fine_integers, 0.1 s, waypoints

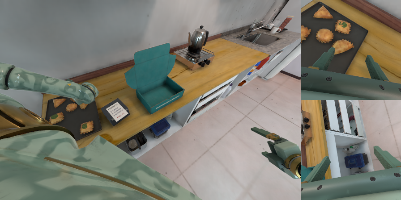R 453 -318 107, 71 20 -67, -38 -70 -61, 110. L 286 565 104, 21 71 -67, 97 -23 5, 78. Base. Head 28 50. Camera 109 36 552, 57 30 -77, 47 -88 0
45258,-31823,10671,-23624,8584,-9037,11000,28565,56542,10444,-19532,-15777,-9130,7800,0,0,0,4886,8717

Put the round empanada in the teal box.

45231,-31772,10736,-23615,8676,-9001,11000,25240,60538,9403,-17953,-16858,-8383,7800,24,-4,-10,4844,8718
